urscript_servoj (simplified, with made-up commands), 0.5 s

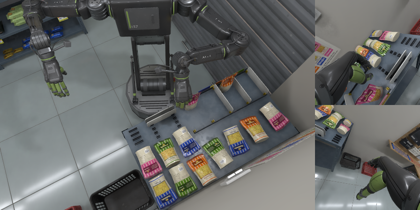R joints 83 92 -67 121 87 -69 19, 401 -379 245, -1 0 -100, 98 19 -1, 96, tips 15 -12 123, 21 106 124, 4 106 125, -13 107 122, -28 104 102. L joints 81 48 -77 120 51 -88 72, 489 167 181, 3 2 -100, -100 -6 -3, 13, tips 16 -33 125, 24 -61 125, 7 -61 125, -10 -40 66, -21 -39 60. Torso joints 462. Base. Camera 915 100 1170, -39 -4 -92, 1 100 -4
right: servoj([1.4495, 1.6138, -1.1649, 2.1072, 1.5268, -1.2032, 0.3343])
right: rq_move(0)
right: set_thumb([0.015, -0.012, 0.123])
right: set_index([0.021, 0.106, 0.124])
right: set_middle([0.004, 0.106, 0.125])
right: set_ring([-0.013, 0.107, 0.122])
right: set_little([-0.028, 0.104, 0.102])
left: servoj([1.4139, 0.8338, -1.3400, 2.0927, 0.8842, -1.5350, 1.2582])
left: rq_move(220)
left: set_thumb([0.016, -0.033, 0.125])
left: set_index([0.024, -0.061, 0.125])
left: set_middle([0.007, -0.061, 0.125])
left: set_ring([-0.010, -0.040, 0.066])
left: set_little([-0.021, -0.039, 0.060])
set_torso([0.462])
set_base([0.000, 0.000, 0.0000])

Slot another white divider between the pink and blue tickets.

right: servoj([1.4498, 1.6138, -1.1644, 2.1079, 1.5278, -1.2034, 0.3350])
left: servoj([1.3171, 0.4238, -1.4759, 1.8014, 0.6780, -1.7567, 1.7325])
left: set_little([-0.021, -0.039, 0.059])
set_base([0.000, 0.000, 0.0003])
